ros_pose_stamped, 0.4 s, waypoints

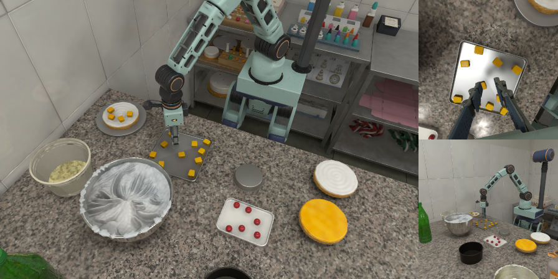R 475 -218 951, -1 0 -100, -83 -56 1, 33. Base. Camera 1096 137 1784, -61 -22 -76, -37 93 3
pose: {position: {x: 0.4752, y: -0.2185, z: 0.9512}, orientation: {x: 0.882, y: -0.471, z: -0.002, w: 0.004}}
gripper: {position: 0.0329}
base: {forward: 0.0000, left: 0.0000, turn_left: 0.000}

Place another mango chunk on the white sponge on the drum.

pose: {position: {x: 0.4835, y: -0.1901, z: 0.9372}, orientation: {x: 0.887, y: -0.462, z: -0.001, w: 0.004}}
gripper: {position: 0.0334}
base: {forward: 0.0000, left: 0.0001, turn_left: 0.000}
